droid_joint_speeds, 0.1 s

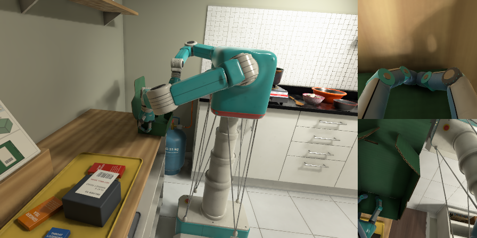R joints 80 66 -88 131 -94 54 108, 337 -157 955, 1 33 -94, -89 44 14, 126, tips 0 -105 99, 103 0 101, 0 102 102, -103 0 101. L joints 63 34 -76 93 -113 71 115, 448 93 830, 8 -13 -99, 74 68 -3, 19, tips 0 6 118, 7 0 119, 0 -26 120, -25 0 120. Torso joints 486. Base. Camera 201 1055 1303, 7 -93 -37, -99 -10 7

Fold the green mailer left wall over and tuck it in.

[0.58, -1.22, -0.10, -0.48, 0.51, 0.80, 1.24, 0.00, 0.000, 0.000, 0.000, 0.000, 0.000, 0.000, 0.000, 0.000, 0.000, 0.000, 0.000, 0.000, 0.02, 0.01, 0.01, 0.04, 0.00, 0.03, 0.03, 0.97, 0.000, 0.000, 0.000, 0.000, 0.000, 0.000, 0.000, 0.000, 0.000, 0.000, 0.000, 0.000, -0.011, 0.000, 0.000, 0.00]
